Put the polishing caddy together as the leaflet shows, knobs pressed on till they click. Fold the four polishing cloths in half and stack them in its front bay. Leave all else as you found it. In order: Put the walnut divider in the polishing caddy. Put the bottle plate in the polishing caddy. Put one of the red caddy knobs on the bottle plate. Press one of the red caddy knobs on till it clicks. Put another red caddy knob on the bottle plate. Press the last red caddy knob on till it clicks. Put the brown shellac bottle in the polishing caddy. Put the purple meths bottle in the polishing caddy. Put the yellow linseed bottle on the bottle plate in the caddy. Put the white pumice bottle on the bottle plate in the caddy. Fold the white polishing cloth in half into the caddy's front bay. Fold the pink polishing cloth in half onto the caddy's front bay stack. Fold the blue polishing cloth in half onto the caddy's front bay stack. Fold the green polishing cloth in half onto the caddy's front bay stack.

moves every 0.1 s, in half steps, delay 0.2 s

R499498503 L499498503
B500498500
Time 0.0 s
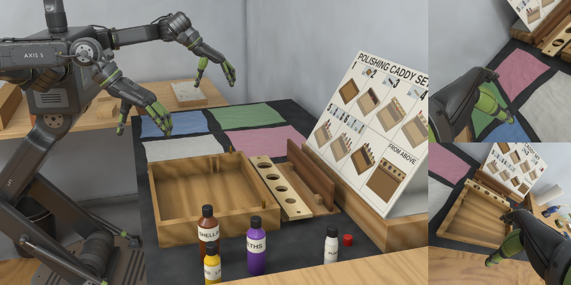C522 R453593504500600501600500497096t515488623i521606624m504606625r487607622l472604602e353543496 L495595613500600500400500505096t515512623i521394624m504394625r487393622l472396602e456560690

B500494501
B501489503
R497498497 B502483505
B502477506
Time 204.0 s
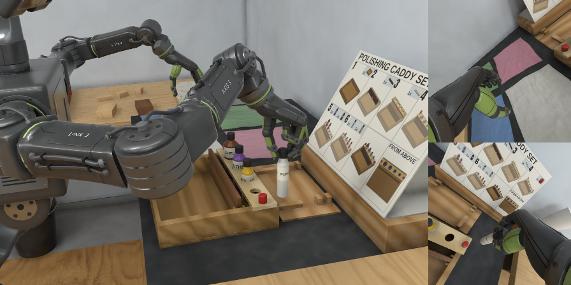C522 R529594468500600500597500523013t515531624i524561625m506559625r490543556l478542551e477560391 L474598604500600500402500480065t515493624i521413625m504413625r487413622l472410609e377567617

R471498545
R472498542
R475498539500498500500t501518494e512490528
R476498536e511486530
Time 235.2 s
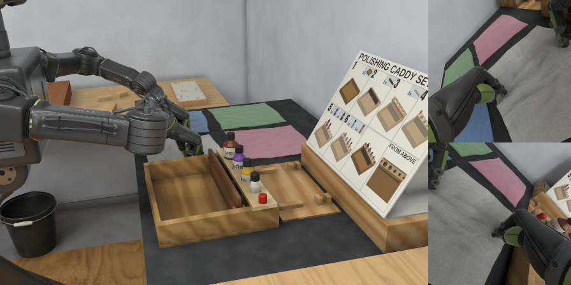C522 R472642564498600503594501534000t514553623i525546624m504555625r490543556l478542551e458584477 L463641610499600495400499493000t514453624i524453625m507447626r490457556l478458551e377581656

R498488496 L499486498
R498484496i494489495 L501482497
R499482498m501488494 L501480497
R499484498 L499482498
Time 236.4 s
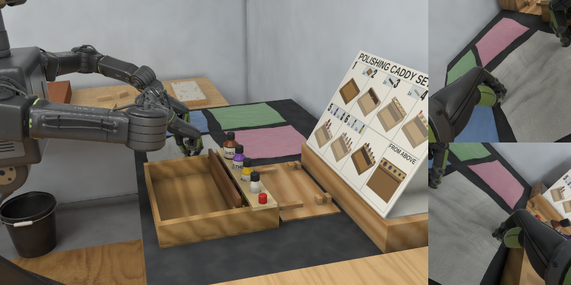C522 R472638564498600503594501534000t513548622i524546624m505557626r490541562l478540556e458581477 L463637611499600495400499493000t515457624i525450625m506449625r490459563l479460557e377579656

Rt499477505i505522505m500519504r500500501l501500501 Lt500518504i503484504m501481505r500501500l500501500
Rt498451503i505548503m500537503r500500502l500500502 Lt500543502i502460502m501458503r500500502l500500502
Rt501445499i503549500m500546499 Lt500552498i500452498m500451499l501501502
R497500497500502500500i498538495r500500502l500500502 L497498499500498500500i499466497m499465496r500500502l500500502
Ri497521495r500500502 Li497478495r500500502
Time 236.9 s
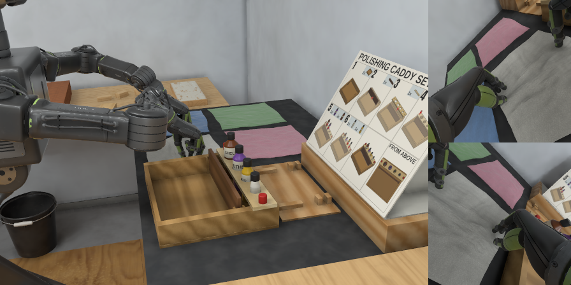C522 R472638564498600503594501534051t511515627i529577629m505584630r490541563l478540557e458581477 L463637611499600495400499493049t515485627i527424630m507419630r490459564l478461558e377579656

Rt501495498i497511497m500504498r500500502 L497498499500498500500m500495498l500500501
R499498498502502499500t501499500i498506498 Lr500500501
R498500496m500499499l501499501 L497498497500498500500
L497500497501496497500
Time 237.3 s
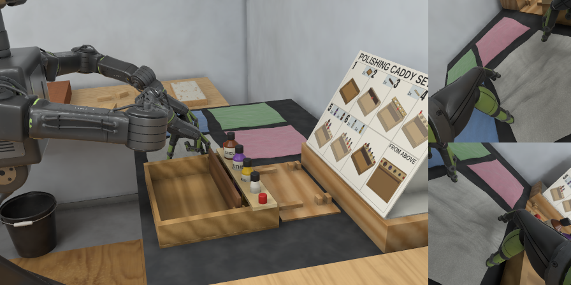C522 R472638564498600503594501533096t513488623i525605625m506607626r490541565l478540559e458582477 L463637611499600495400499492096t515512623i524395624m506394626r490459566l478461560e377579656

R498500496500502500500t501500500i499500500m501499500
R497500499500504500500 L497500499500498500500
R497500499t501500500 L497498499500498500500
R498500496502502499500 L497500499500496500500
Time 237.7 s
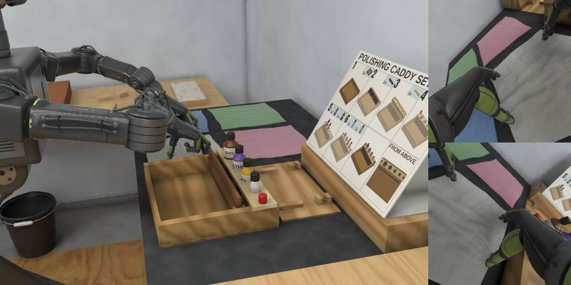C522 R472638563498600504595501531096t514487623i524606624m506606625r490541566l479539560e458582477 L463637611500600495401500490096t515512623i524394624m506394625r490460566l478461560e376579656

R498500496502504499500 L497500499500496500500
R497502497 L498498496500496500500
R497502497500502500500 L498498496
R498500496500502500500 L497500499499498498500
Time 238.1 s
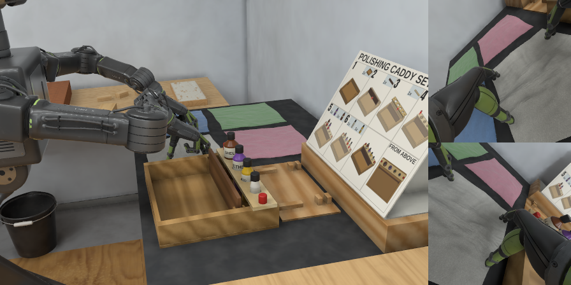C522 R472639563498600504596500529096t515487623i524606624m506606626r490541566l479539560e458583477 L462638611500600495401500487096t515512623i524394624m506394625r490460566l478461560e376580656

R498500496502504499500 L497500499499496498500
L497500499
R497500497500502500500 L497498499500498500500
R497500499500502500500 L497500499500498500500
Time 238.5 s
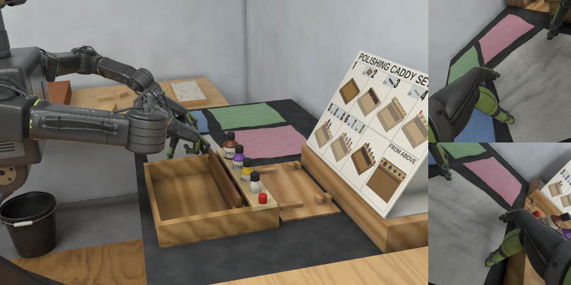C522 R472639563499600505596500527096t515487623i524606624m506606626r490541566l479539560e458584477 L462638611501600495401500485096t515512623i524394624m506394625r490460566l478461560e376580656

R497500499 L497500499500496500500
R498500496500502500500
hold
R498498496502502499500 L499498498502498499500
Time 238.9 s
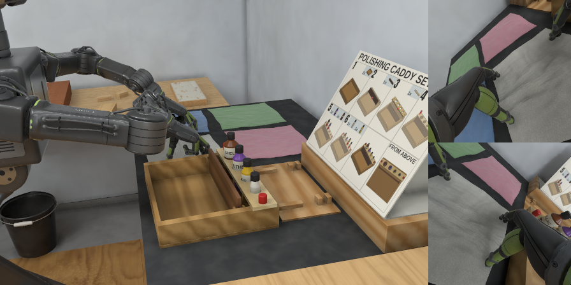C522 R471640563499600505597500526096t515487623i524606624m506606626r490541566l479539560e458584477 L462638611501600494401500483096t515512623i524394624m506394625r490460566l478461560e376580656

R499498498502502499500
R499500498 L497500497500498500500
R497500499500502500500
L497498499
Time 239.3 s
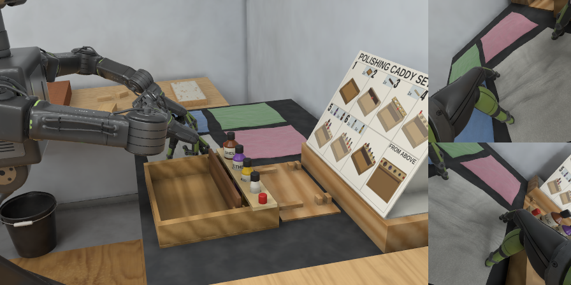C522 R472640563499600506597500524096t515487623i524606624m506606626r490541566l479539560e458584477 L462638611501600495402501482096t515512623i524394624m506394625r490460566l478461560e376580656

hold
R498498496 L499498498500498500500
hold
hold
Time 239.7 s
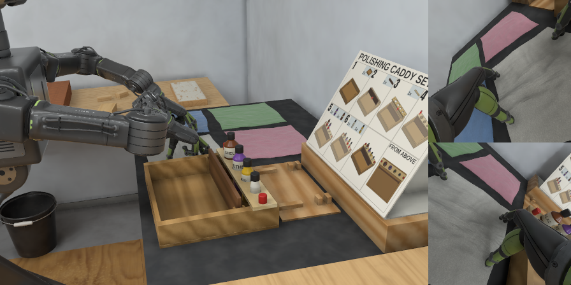C522 R471640563499600505597500524096t515487623i524606624m506606626r490541566l479539560e458584478 L462639611501600495402500481096t515512623i524394624m506394625r490460566l478461560e376580656

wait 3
R499504498 L499502498
R499512498 L499510498
R497514499 L498514496
R497510499500502500500 L498510496
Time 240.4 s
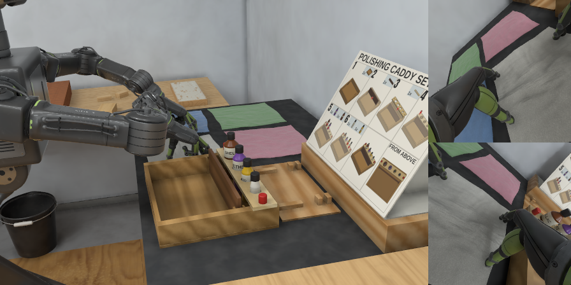C522 R471641563499600506597500524096t515487623i524606624m506606626r490541566l479539560e458585477 L462639611501600495402500480096t515512623i524394624m506394625r490460566l478461560e376581656

R497510497 L499506498
L500506500
L499508498
R499506498
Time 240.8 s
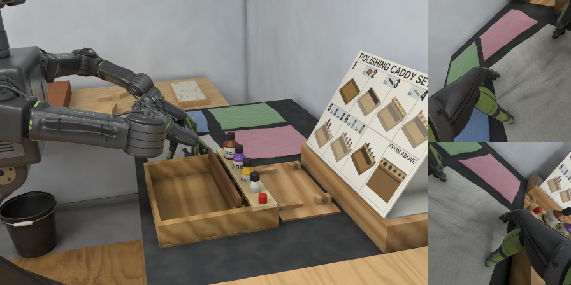C522 R471642563500600506597498523096t515487623i524606624m506606625r490541566l479539560e457586478 L462642611502600495402501480096t515512623i524394624m506394625r490460566l478461560e377582656

R499508498 L497506499
Lm500499501
hold
L497508499
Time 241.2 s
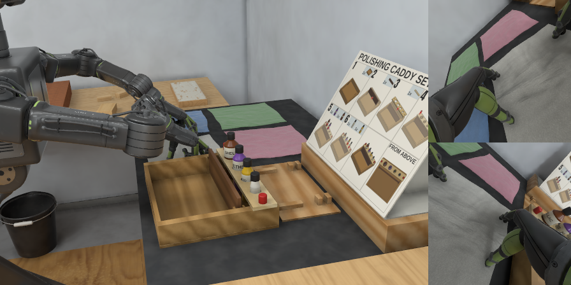C522 R471642563501600506597498523096t515487623i524606624m506606625r490541566l479539560e457586478 L462642611503600495402502480096t515512623i524394624m507394625r490460566l478461560e376582656

Lm500498501
Rt500501500
L499508498
Lm499498500
hold
Rm500501501
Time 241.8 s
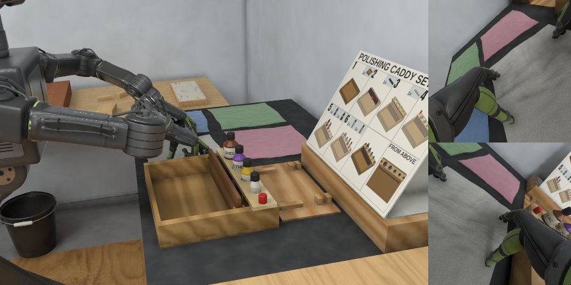C522 R471642563501600506597498523096t515488623i524606624m506606625r490541566l479539560e457586478 L462642611503600495402502480096t515512623i524394624m506394625r490460566l478461560e376582656

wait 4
Lm500497500
hold
Lt500500499
hold
hold
Lt500500501m499497500
hold
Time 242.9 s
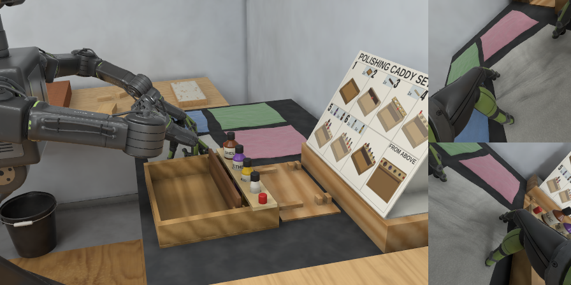C522 R471642563501600506597498523096t515488623i524606624m506606625r490541566l479539560e457586478 L462642611503600495402502480096t515512622i524394624m506394625r490460566l478461560e376582656

hold
hold
hold
hold
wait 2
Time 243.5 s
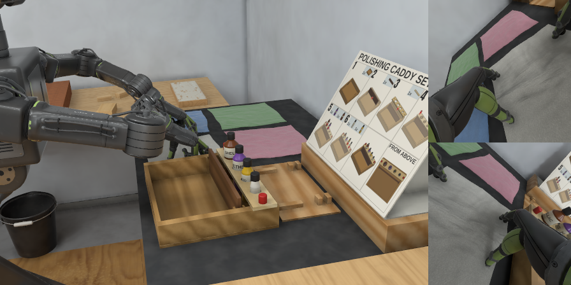C522 R471642563501600506597498523096t515488623i524606624m506606625r490541566l479539560e457586478 L462642611503600495402502480096t515512623i524394624m506394625r490460566l478461560e376582656

hold
Lt500501499m500496500
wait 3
Lt500500501
R499508498501500502500 L500508500499500503500
L499506498500500500500
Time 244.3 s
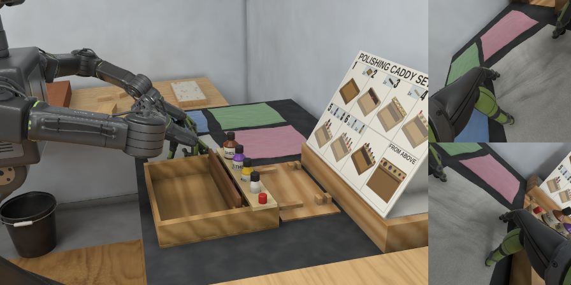C522 R471642563501600506597498523096t515488623i524606624m506607625r490541566l479539560e457586478 L462642611503600495402502480096t515513622i524394624m506394625r490460566l478461560e376582656

R498508496501498502500
hold
R498508496499500503500
Rm501500500 L499508498500500500500
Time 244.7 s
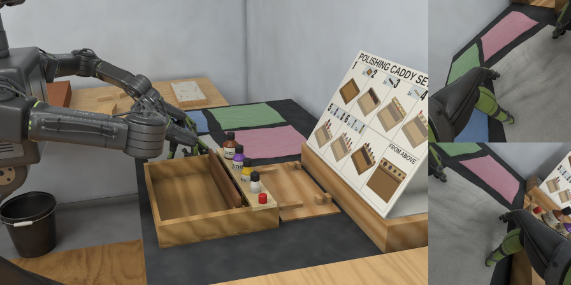C522 R471642563502600507597497523096t515488623i524606624m506606626r490541566l479539560e457586478 L462642611504600495402503480096t515512623i524394624m506393626r490460566l478461560e376582656

R499508498t500499500
hold
hold
Rt500506501i500495501m500497500 Lt500493502i500505501m500502500
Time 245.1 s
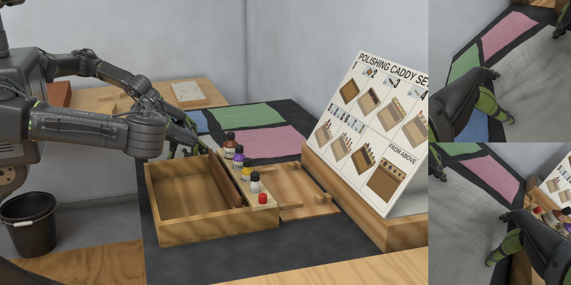C522 R471642563502600506597497523096t515487623i524606624m506606625r490541566l479539560e457586478 L462642611504600495402503480096t515513623i524394624m506393626r490460566l478461560e376582656

Rt500514501i500486501m500488500 L498506501t500490502i500514501m500512500
hold
Rt500512502i500496500m500499501 Lt500492502i500505500m500512500
Rt500502503i500501500m500496501 Lt500491502m500502500
Rt501539498i499468498m500463499r500500498l500501498 Lt500478503i500506501m500507501r500500498l500499498
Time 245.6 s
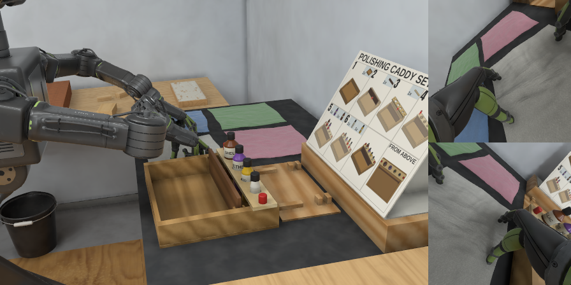C522 R472642563502600506597497523088t515495623i524592625m506604624r490541566l479539560e457586478 L462642611504600495402503480093t515511623i524408625m506398625r490460566l478461560e376582656

Rt503550493i499462496m500458496r500500497l501500497 Lt501467503i499513501m500512501r500500497l501500497
Rt503553490i498467495m499460495l501500497 Lt501463501i499514500m500516500l501499497
Rt503533493i499489498m499486497r500500497l501500497 Lt502466500i499510500m500514500r500500497l501499497
R506504498t500506499i500498501m500498501r500500497 L505508502t502467497i500509499m500511499r500500497
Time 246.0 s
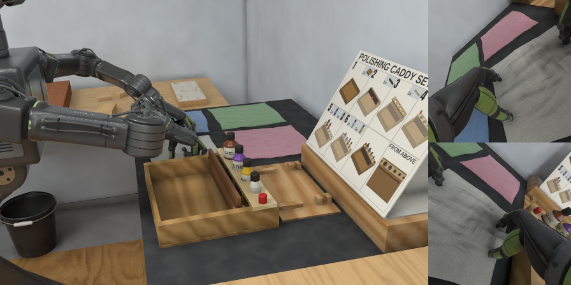C522 R470642563500600506597499523027t515523624i523561623m506569623r490541564l479539558e457586478 L461642611503600495402502480076t515502625i523416626m506406625r490459564l479461558e376582656

R501502497t500495502l500500498 L507506501t502474497l500500498
R504506498t499494502i501501501m500502502r500500497l500500498 L505506502t501482498i500503499m500503500r500500497l500500498
Rt499495502i501502502m500502502l500500498 L504504500t501488498i500504499m500505500l500500498
R501508497t499495502r500501498l500501498 Lt500493499r500499497l500499498
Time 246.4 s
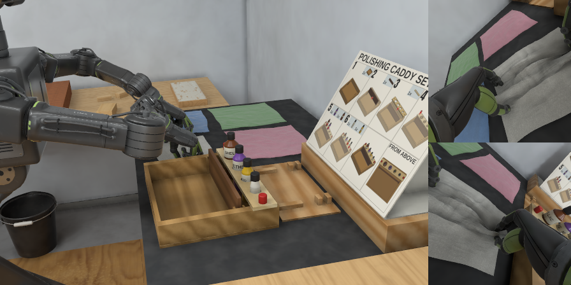C522 R471643563501600506597498523005t516538621i522555623m506562622r490540561l479539555e457586478 L461641611502600495402501480044t515482624i523427625m506419625r490460561l479460555e376582656

Rl500501499 Lt500495499m500503500l500499498
R498508496t499495502r500501501l500501501 L502504499t500497500r499499499l500499499
Rr500500502l500500502 Lt500498500r499499500l500500501
Rt499494502r500500503l501500503 Lr500500502l500501502
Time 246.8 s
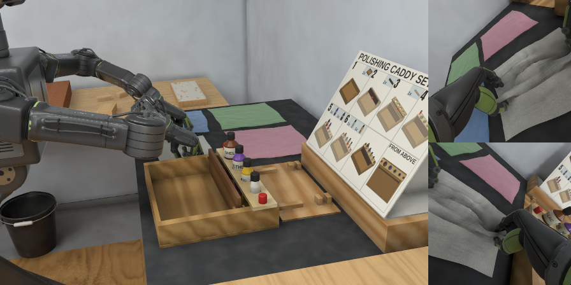C522 R471643563501600507597498523006t516537622i523554624m506561623r490541559l478540553e457586478 L462641611503600495402502480040t515481624i523430624m506423625r490459558l478459552e376582656

Rr500500503l501499502 Lt500498500i501500501r500500503l501501503
Rl500499502 Lr500501503
Rm500503502r500500502 Lr500501503l501501502
Rl500500501 Li500501500l500501502
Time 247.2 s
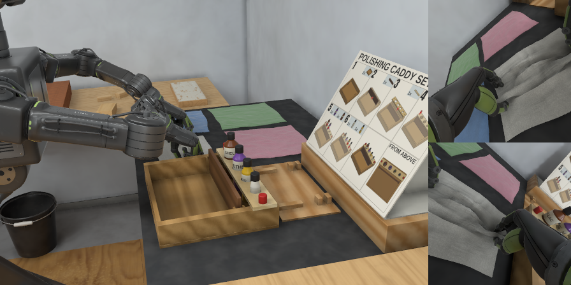C522 R471643563501600507597498523006t516537622i523554624m506561623r490541562l479540556e457586478 L462641611503600495402502480040t515481624i524430625m506423625r490459561l479460555e376582656

R498506496499500503500t500499501i500501501m500501501 L500504500501500502500t500493499i499503499m500503500
R498504496498500505500t500504499i500498499m500498500r500500498l501501499 L502504499500500504500t501487498i499505499m500505499r500499499l500499499
Rt500507498i500496499m500496499r500500497l501501498 Lt501485498i499506499m500506499r500500497l501499498
R498504496t500507498 Lt501488498i500505499m500506499r500500497l501499498
Rm500497500r500500497l500500498 Lt500492498i500505499m500506499r500500497l500499498
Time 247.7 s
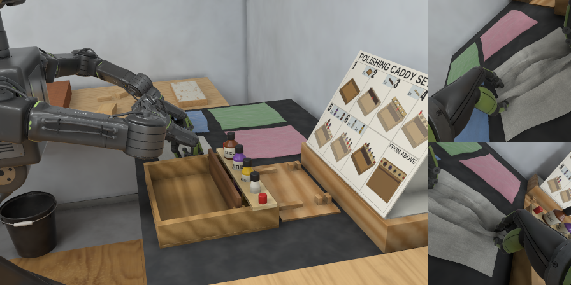C522 R471642563499600506597500523005t516538622i523554624m506561623r490541562l479540556e457586478 L462642611502600495402501480029t516474623i523434625m506425624r490459562l479460556e377582656

Rt500507498i499497499m500498500l500500498 Lt500495499i500504499m500506499r500499497l500500498
R497502497i499496499m500498500r500501497l500500498 L495502498i500504500m500506500l500500498
Rt501507498l500501498 Lt500497500m500505500l500499498
Rr499501498l500501498 L497502499t500496500i500503500r499499498
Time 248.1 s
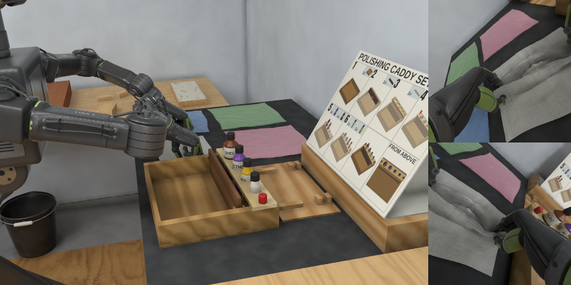C522 R472642563499600506597500523002t516539622i523554624m506558623r490541559l479540554e457586478 L462642611502600495402501480014t516464621i523439623m507431623r490459558l479459553e377582656

Rt501508498i499495499m500497500r499501498 Lt500496499i500503499m499505499l500499499
Lt500495499i500504500m499505500r500499499
Ri499494498m500497499r500501499
Rt501509497m500496499 L497504499t500495498i499504499m500505499r500499500
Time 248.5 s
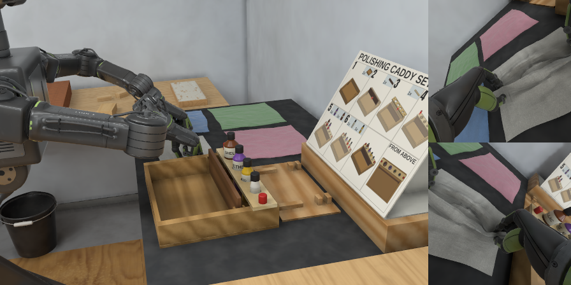C522 R472642563499600506597500523002t516539622i523553625m506558624r490542556l478541551e457586478 L462642611502600495402501480010t516463622i523442624m506433624r490458556l478458551e376582656

Ri499494498 Lt500494499i499504499m500506499
hold
hold
L496504500t500493498i500505499m500506499
Rt501510497
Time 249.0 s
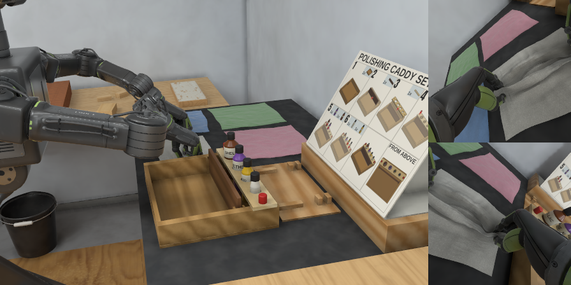C522 R472642563499600506597500523001t516539623i524553625m506557624r490543556l478541551e457586478 L462642611502600495402501480007t516462623i523444624m506436624r490457556l478458551e377582656

R497502497 Lm500506498
Ri499494498 L497502499t500492497i499505498m500506498
hold
Ri498493498m500496499 L497502499
hold
Rm500496498 Lt500493498m500501500
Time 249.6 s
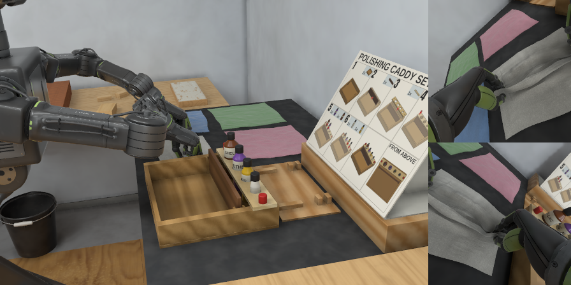C522 R472642563499600506597500523001t516539623i524553625m506557624r490543556l478541551e458586478 L462642611502600495402501480002t516461622i523446624m506441623r490457556l478458551e376582656

Rt501511496i499493497
R497500497m499496498 L499498498i499505499
R497494497 L499492498t500493498m500501500
R497486499 L499484498
R499478498 L499476498t500493498i499506498m500502500
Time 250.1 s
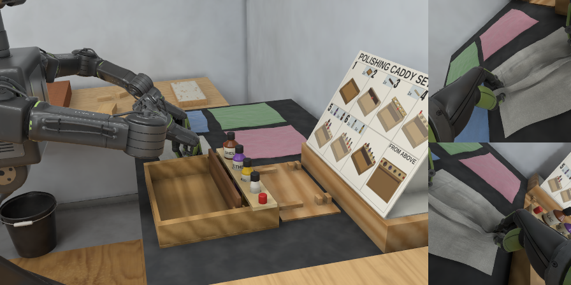C522 R471642563499600506597500523000t515539623i524553625m506556624r490543556l478541551e458586478 L462641611501600495402500480000t516459622i523446625m506442623r490457556l478458551e376582656

R497470497 L499470498500500500500
R497464497 L499464498t501493498
R499460498 L499458498t501492498i499507498
R499456498 L499454498m500502500
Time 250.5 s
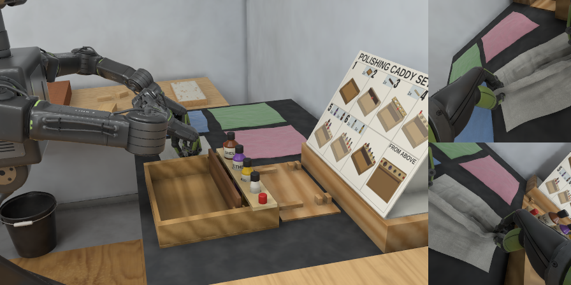C522 R471636563499600505597500523000t515539623i524553625m506555624r490543556l478541551e458583478 L462636611501600494402500480000t516459622i523446625m506443623r490457556l478458551e376580656

R499456498501500502500 L499454498t501492497
R499454498e504470500 L499454498t501491497i498508497m500503499
R499456498 L499454498
R499456498 L498454496
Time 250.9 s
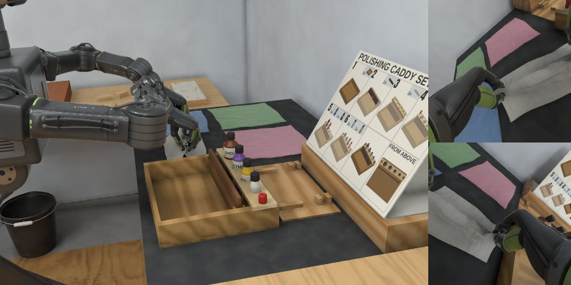C522 R471627563498600506597501523000t515539623i524553625m506555624r490543556l478541551e459578477 L462627611501600495402500480000t516458623i524446625m506444624r490457556l478458551e376577656

R498456496 L498454496m499503499
R499454498 L499454498
R499456498 L499454498i498509497
R497456499 L499456498
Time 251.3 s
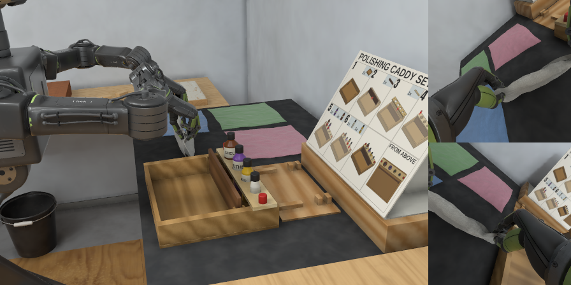C522 R472618563498600506597501523000t515539623i524553625m506555624r490543556l478541551e459573477 L462617611501600495402500480000t516458623i524446625m506444623r490457556l478458551e376574657

R497460497 L499460498
R498464496 L499460498t501490496
R499466498500498500500 L498466496
R499470498 L498470496
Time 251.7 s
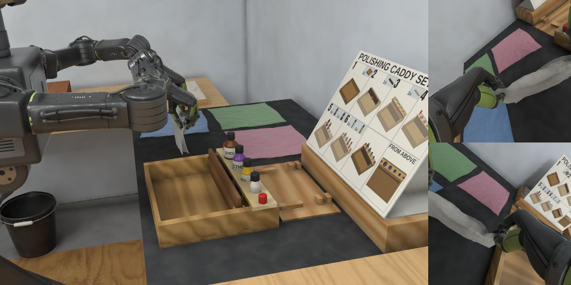C522 R471610563498600506597500523000t515539623i524553625m506555624r490543556l478541551e460569478 L462609611501600495402500480000t516459623i524446626m506445623r490457556l478458551e377572657

R499476498 L499476498
R499480498e499484503 L499478498e504498498
R498484496 L499484498e503490501
R498488496 L499488498e500488500
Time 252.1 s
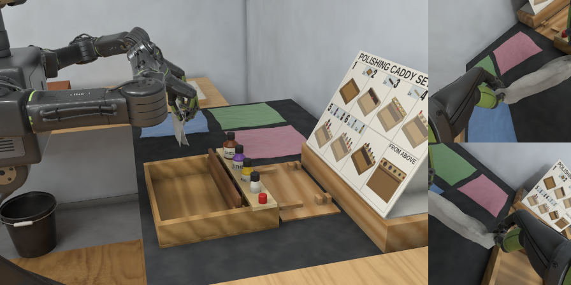C522 R472605563498600505597501524000t515539623i524553625m506555624r490543556l478541551e460566478 L462604611501600495402500480000t516459623i524446626m506445623r490457556l478458551e378571656

Le500500500
hold
hold
hold
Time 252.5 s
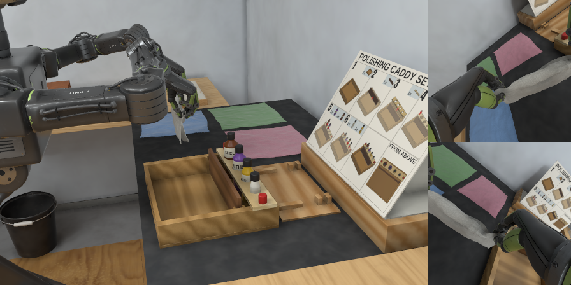C522 R472604563498600505597501524000t515539623i524553625m506555624r490543556l478541551e460566478 L462602611501600495402500480000t516459623i524446626m506445623r490457556l478458551e378570656

hold
hold
hold
hold
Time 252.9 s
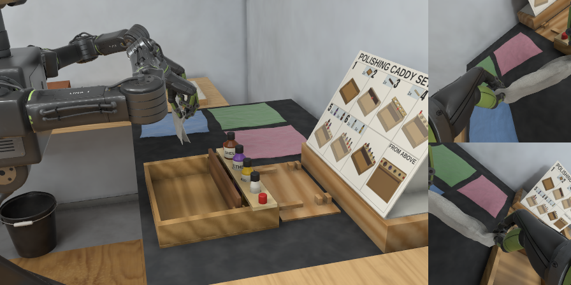C522 R472604563498600505597501524000t515539623i524553625m506555624r490543556l478541551e460566478 L462602611501600495402500480000t516459623i524446626m506445623r490457556l478458551e378570656

hold
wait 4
R499494494 L499494494
R500492489 L500492489
R502490484 L501488482
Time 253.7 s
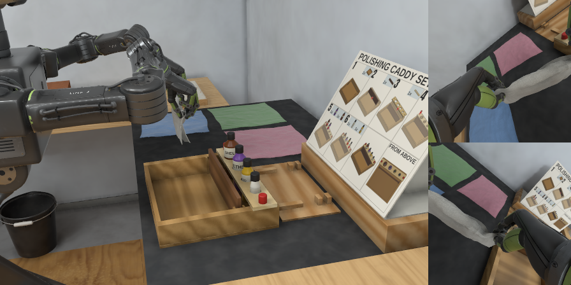C522 R472604563498600505597501524000t515539623i524553625m506555624r490543556l478541551e460566478 L462602611501600495402500480000t516459623i524446626m506445623r490457556l478458551e379570656

R502488480 L502486480
R502484475 L504484474
R503482471 L504482470
R506482463 L506480463
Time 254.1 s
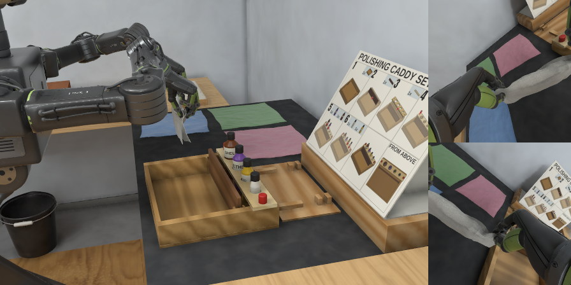C522 R472602560498600505597500524000t515539623i524553625m506555624r490543556l478541551e460565474 L463600608501600495402500480000t516459623i524446626m506445623r490457556l478458551e382569655

R506482458 L506482458
R507484451e496488456 L508484453
R510486448 L510486448
R512492442 L511492443
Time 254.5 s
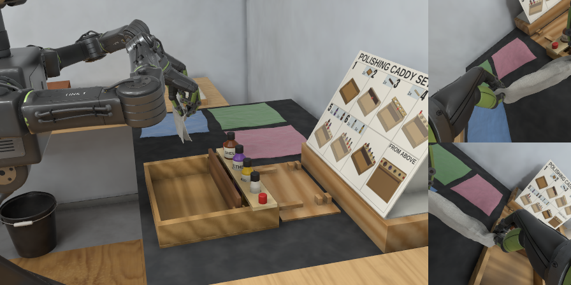C522 R474598552498600505597500524000t515539623i524553625m506555624r490543556l478541551e459563466 L464597600501600495402500480000t516459623i524446626m506445623r490457556l478458551e390568652

R512496442 L512496442500498500500
R511498443 L512498442
R511498443 L510496441
R512498442 L510496441
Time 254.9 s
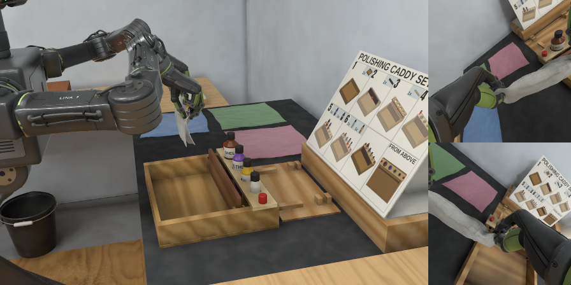C522 R477597540498600506597500523000t515539623i524553625m506555624r490543556l478541551e458564454 L467596589501600495402500480000t516459623i524446626m506445623r490457556l478458551e401567647

R512498442 L511498443e544490466
R512498442500498500500 L512500442
R511498443 L512498442
R512498442 L511498443
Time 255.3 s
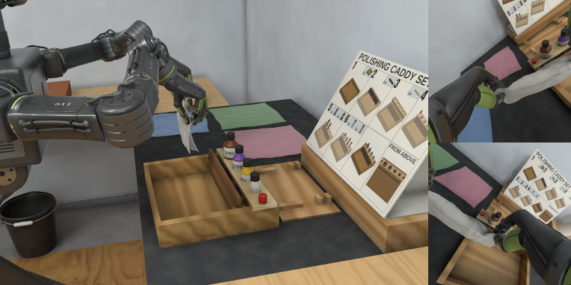C522 R480597528498600506597501524000t515539623i524553625m506555624r490543556l478541551e454565442 L470596577501600495402500480000t515459623i524446626m506445623r490457556l478458551e410565639

R511498443 L511498445
R511498445 L511498445500498500500
R511498445 L511498445
R513498444e468500451 L511498443
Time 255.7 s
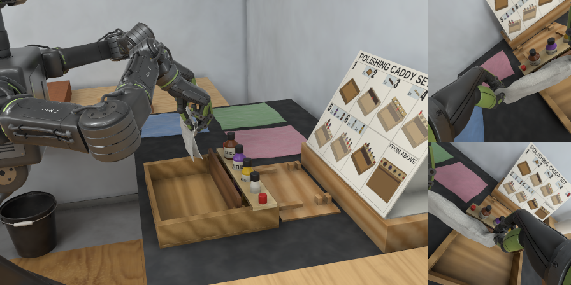C522 R483597516498600506597501524000t515539623i524553625m506555624r490543556l478541551e448567431 L473596564501600495402500480000t515459623i524446626m506445623r490457556l478458551e419564630

R511498443e468500455 L511498445
R511496445e466498456 L509498446
R511498445500498500500e469504463 L509498446
R511496445e468506466 L509498446
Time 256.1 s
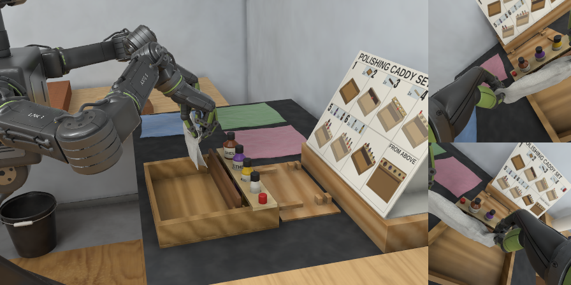C522 R486597504498600506597501524000t515539623i524553625m506555624r490543556l478541551e441567422 L476596552501600495402499479000t515459623i524446626m506445623r490457556l478458551e426563620

R511498445e465502465 L511496445
R510500448 L512500447
R511500450 L511500450499498498500
R514508457 L513510460
